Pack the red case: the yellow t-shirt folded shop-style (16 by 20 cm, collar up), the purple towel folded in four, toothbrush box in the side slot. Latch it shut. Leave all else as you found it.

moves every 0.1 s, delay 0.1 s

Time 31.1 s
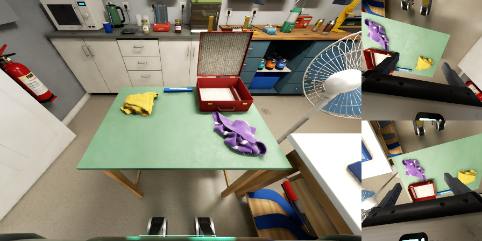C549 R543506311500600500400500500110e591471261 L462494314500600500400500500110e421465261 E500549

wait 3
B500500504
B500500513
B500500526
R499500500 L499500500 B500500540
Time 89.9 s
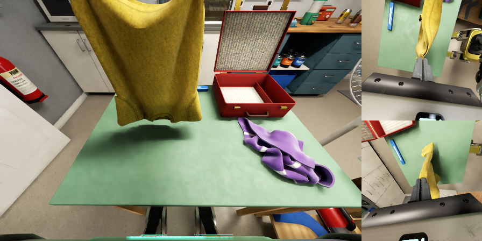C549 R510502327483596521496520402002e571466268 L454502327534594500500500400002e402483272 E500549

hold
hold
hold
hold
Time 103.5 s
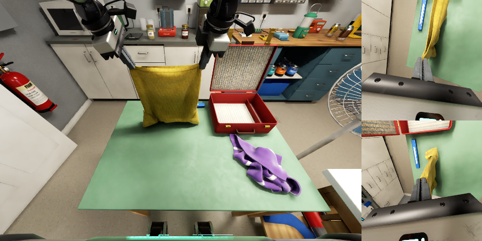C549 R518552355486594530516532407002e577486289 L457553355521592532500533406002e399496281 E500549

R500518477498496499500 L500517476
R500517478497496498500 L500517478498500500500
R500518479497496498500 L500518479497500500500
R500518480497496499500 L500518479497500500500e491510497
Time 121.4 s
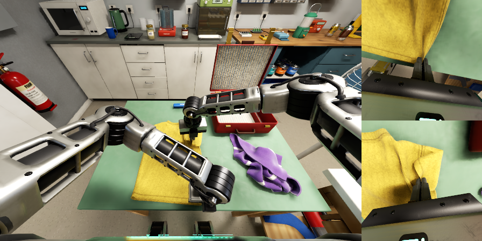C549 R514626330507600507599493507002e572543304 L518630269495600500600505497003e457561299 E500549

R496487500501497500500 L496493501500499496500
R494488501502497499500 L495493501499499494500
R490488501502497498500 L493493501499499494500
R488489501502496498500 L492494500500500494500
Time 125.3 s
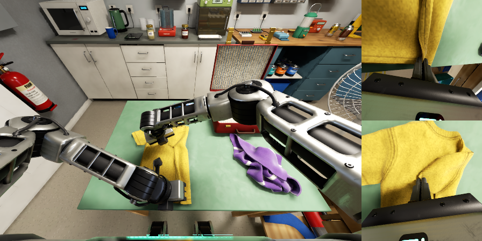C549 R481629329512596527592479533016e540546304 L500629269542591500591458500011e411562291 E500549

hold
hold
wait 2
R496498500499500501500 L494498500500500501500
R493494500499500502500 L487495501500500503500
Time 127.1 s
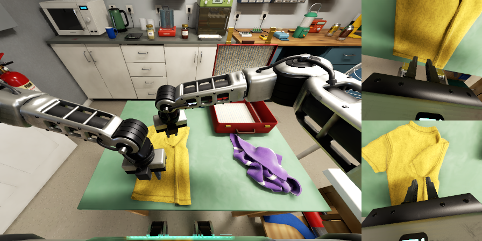C549 R492608323500599513597497524022e559535307 L476611283508599490600492506022e403537294 E500549

R520492486496504501500 L476492525500498505500
R514495486496504501500 L477495525500498505500
R507497486497504501500 L478497525501497503500
R502499485498504500500 L479499525502497502500
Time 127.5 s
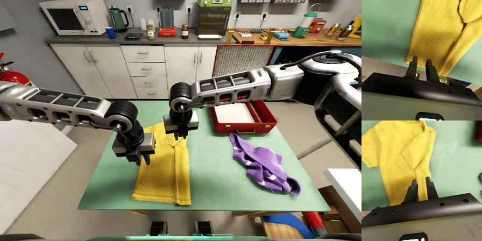C549 R500605316499600508599500517022e571533305 L464607296502599490600499510022e395532289 E500549

R500501484498504500500 L480501525503497501500
R499501483498504500500 L481501526504496501500
R498501482498504500500 L481500527504496501500
R496501481498504500500 L481500527503496501500e493496494
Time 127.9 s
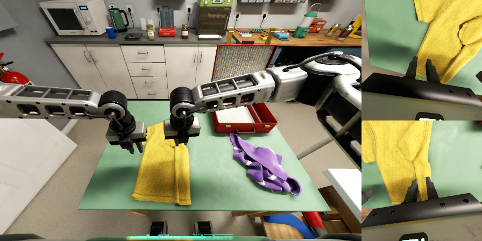C549 R500605309499600506599500511022e571534305 L456607307501600495599500515022e391531285 E500549

R495501480498504499500 L481501528503496501500e496496496
R494502479498503499500 L481502528504497501500e496498496
R491503478498503500500 L482503528504497501500e498500498
R489502478498504500500 L483503529504496501500e500500500
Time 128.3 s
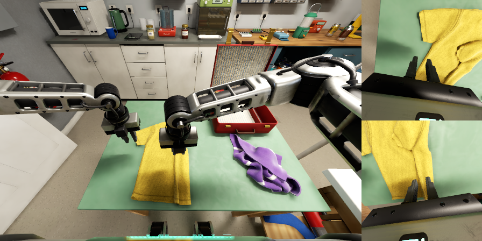C549 R497606299500600503600500505022e567535306 L447608320500600500598500520022e390530283 E500549

R487502478498503500500 L484503527503496500500
R487503480498503500500 L486503524503497500500
R489503484 L489503519503498501500
R491502489499502500500 L493502513
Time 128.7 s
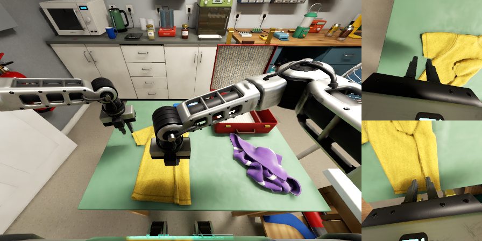C549 R491607291500600500600500501022e560537307 L441610330499600504597500525022e390531284 E500549

R495502494 L496501507501499500500
hold
hold
hold
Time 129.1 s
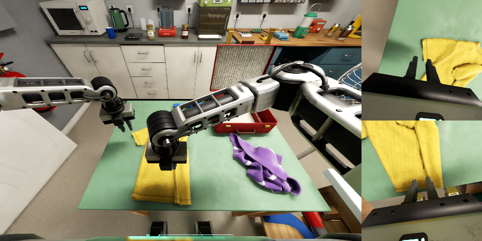C549 R490607289500600500600500500022e559538307 L440610332499600505597500526022e390531284 E500549

R496500499500500500512 L500500501500499500512
R490501496499499499500 L501500502500498500500
R485502494 L501501502500497499500
R481503492499499499500 L500502502500497499500
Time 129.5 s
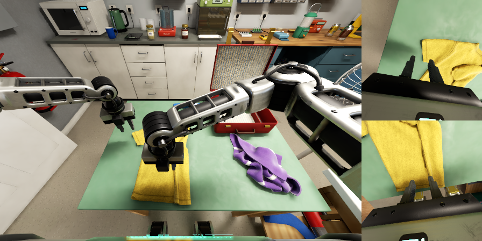C549 R487608288501600499600499501034e556539307 L440610332499600505596499528034e390531284 E500549

R478505491498499499500 L500503502500496499500
R477506490498499499500 L501505502500495499500
R478508490498499499500 L501506503500495499500
R479509490498499499500 L501507503501495499500
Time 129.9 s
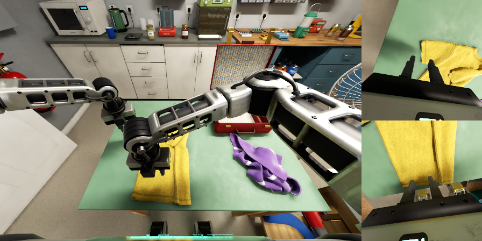C549 R476611284503600496600497502034e543542305 L441612334501600505594498535034e391532285 E500549

R480510491498499499500 L501508502501495498500
R481511491498499499500 L501509501500495498500
R482512491498499499500 L501510501500495499500
R483513491498499499500 L502511502500495499500
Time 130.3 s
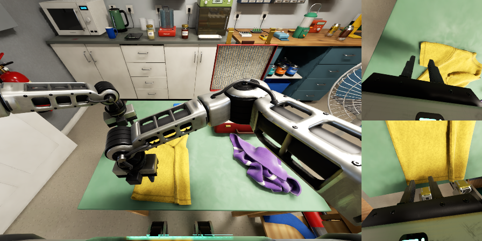C549 R469615280505600493600495504034e536545303 L441615334503600505591495541034e391534285 E500549

R484514492499499499500 L501512501500496499500
R485514492499499499500 L501512500501496499500
R486514492498499499500 L501513501501496499500
R488515493 L501514501500496499500
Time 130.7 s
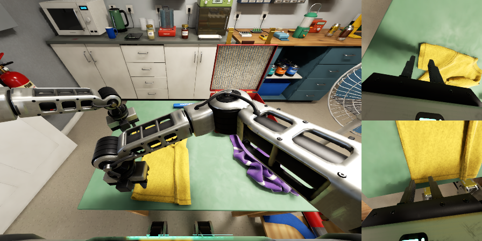C549 R461622276508599490600493506034e525550298 L442621335504600507587494548034e392537286 E500549

R490516494 L501516500
R491516495 L501517500
R494514496500499500500e494512492 L501515500
R496510498e499514493 L501511500
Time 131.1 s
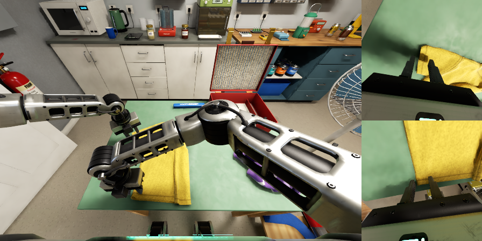C549 R457629274508599490600493506034e521555294 L442629335504600506586493550034e394541287 E500549

R498505498e500510496
L501501500
hold
hold
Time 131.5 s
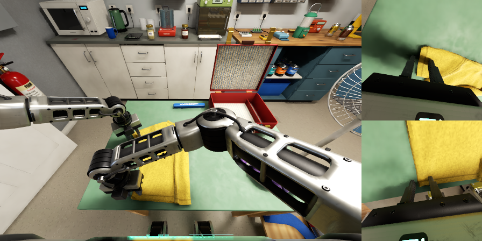C549 R457630273508599490600493506034e521558293 L442630335504600506586493550034e394541287 E500549

L500500500
R500502500 L500503500
R500505500 L500506500
R500506500500501500500 L500507500
R500505499 L499507500
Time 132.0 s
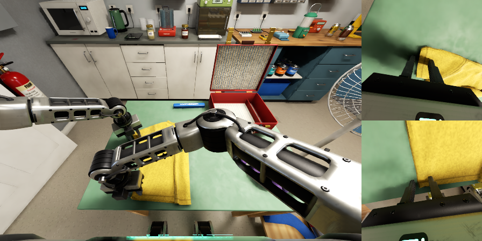C549 R457631273508599490600493506034e521558293 L442632335504600506586493550034e395542287 E500549

R500504499 L499506500
R500504500500500500500 L499505500
R500503500 L499504500500500499500
L499503500
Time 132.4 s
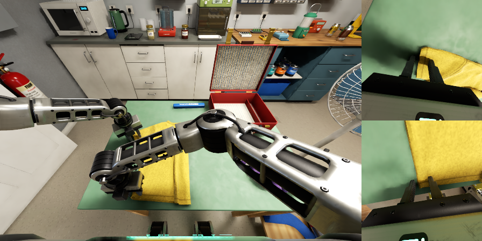C549 R457632273507599490600494505033e521558293 L442632335504600506586493550034e395542287 E500549

hold
hold
R500502500500500500492 L499503500501500500492
L499502500
R500502500499500499492 L502502501501500499492
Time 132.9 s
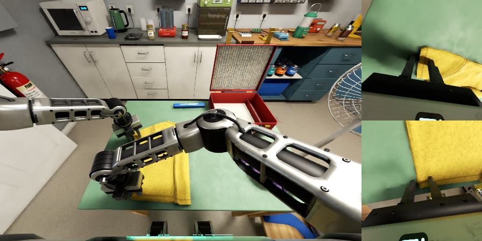C549 R457632273507599491600494505025e521558293 L442632335504600507586493550026e394542287 E500549

hold
R500501500500500500492 L500502500500500500492
R500502500
R500502500500500500496 L500503500500500500495
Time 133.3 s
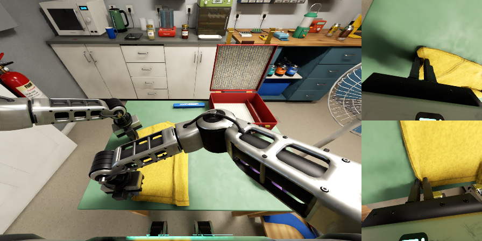C549 R457631273507599490600493505009e521558293 L442632335504600507586493550011e394542287 E500549

R500502500
R500503500499500500497 L499503499500500500497
R500502500
hold
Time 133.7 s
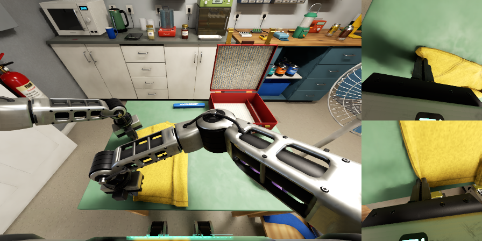C549 R457631273507599490600493505003e521558293 L442632335505600507586492550003e394542287 E500549

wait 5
R500501500 L500499499499501501500
R501499500500500501500 L501495499499503501500
R501497500 L503489500499504501500
R501495499500500501500 L505484500500505501500
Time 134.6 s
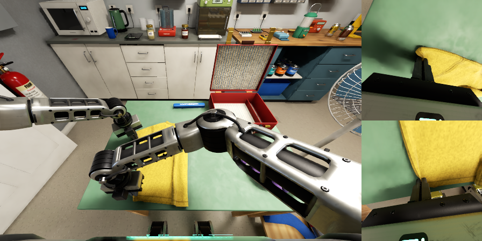C549 R457631273506599490600494505003e522558293 L443630335504600506588493547003e394541287 E500549

R502494499500500501500 L507482500500506502500
R503493500500501502500 L508483500499506503500
R504493501500501502500 L510484500499507503500
R504494500500501503500 L511485499499507503500
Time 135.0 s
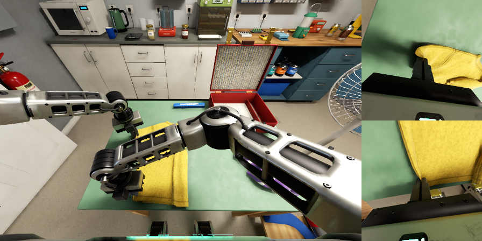C549 R458628273504599490600496504003e524557295 L446622335501600506592497539003e396538289 E500549

R504495500499501504500 L512486499499507503500
R504495500499501505500 L514486500499508504500
R505495500500501505500 L516487500500509504500
R506495500500501505500 L517488499500509504500
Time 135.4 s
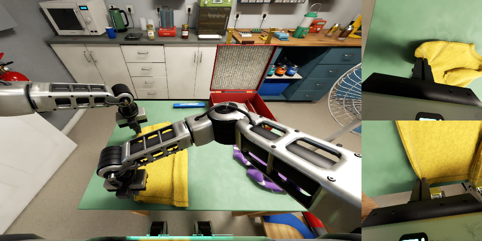C549 R460626273498599490600503503003e530556298 L452616335497600505596502528003e400535292 E500549

R507495500500501505500 L518489499499508504500
R507496500500501505500 L519491499499508504500
R507497500499501505500 L519493499500509504500
R507498500499501505500 L519496499500509504500
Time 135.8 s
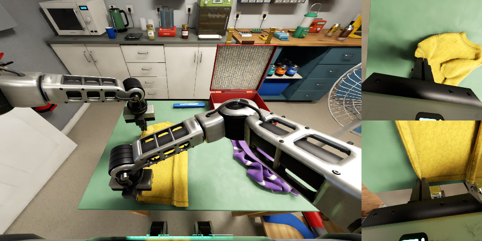C549 R462624273491599490600509501003e535556300 L459612334492600505598507517003e405533296 E500549

R507499500500501505500 L519499499500509504500e520494511
R507500500500501505500e508502501 L518501499501510504500e520496510
R507501500500501505500e516505500 L519502500501510504500
R507501499500501505500 L520503499501510503500
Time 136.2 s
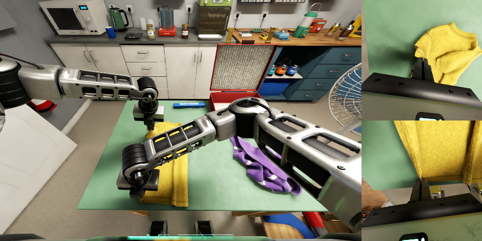C549 R466623273482598490598518500003e544557301 L468611334486599507599514501003e416531301 E500549

R507501500500501505500 L520505498502510503500
R507501500500500505500 L520506499502510504500
R507502499500500505500 L519506499501510504500
R507502499500501505500 L519506499501511504500
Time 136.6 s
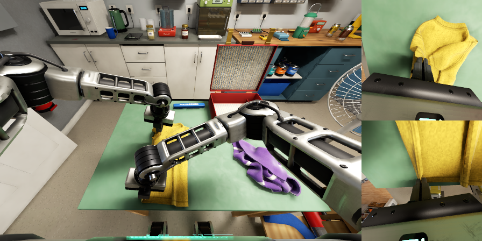C549 R469624273475596490597525499003e551559301 L477614333482598512597520486003e425533305 E500549

R507502500500501504500 L518507498502511503500
R507502500500501504500 L517508498502510503500
R507503500500501505500 L516509499502509503500
R506504500500501505500 L516510499503509503500
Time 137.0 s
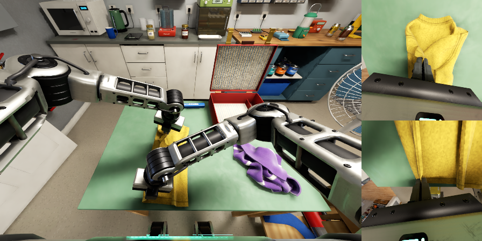C549 R472625273468594490595532497003e558561301 L485617333479596517593525472003e434535306 E500549

R506505499500500505500 L515512499503509503500
R506506499500500505500 L514514499503509503500
R506507500500501504500 L513514499503508503500
R505507500500501503500 L511513498502507502500
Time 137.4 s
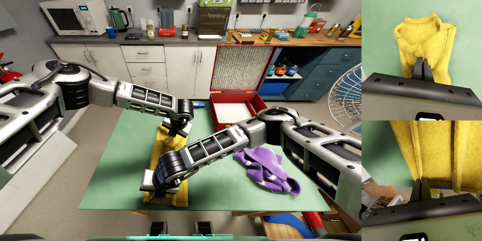C549 R475627273461592491592539497003e564564299 L491622332477594525587531461003e442539307 E500549

R504505500500500503500 L508510499502505502500
R502503500 L505507499501504501500
R501502500500500501500 L503504500
hold
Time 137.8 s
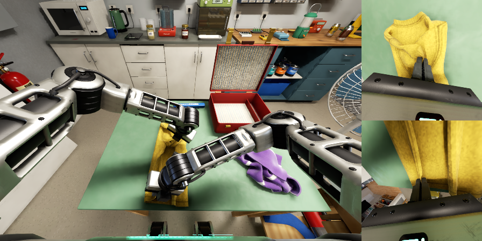C549 R476629272458590491591542496003e567565298 L495626332477593528583534456003e445541306 E500549

hold
hold
L501501500
L502502500501500500500
hold
